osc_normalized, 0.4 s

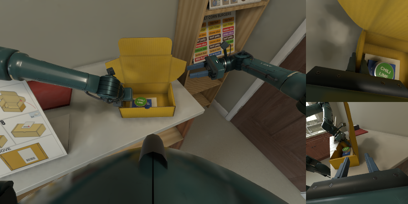R 572 -172 128, -4 97 -22, 100 5 1, 46. L 491 136 35, 53 1 -85, 4 -100 1, 9. Base. Head 0 50. Camera 107 0 472, 64 0 -77, 0 -100 0

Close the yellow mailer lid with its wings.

[0.227, 0.094, -0.004, 0.014, 0.017, 0.001, 0.17, 0.000, 0.000, 0.000, 0.000, 0.000, 0.000, 1.00, 0.000, 0.000, 0.000, 0.000, 0.000]
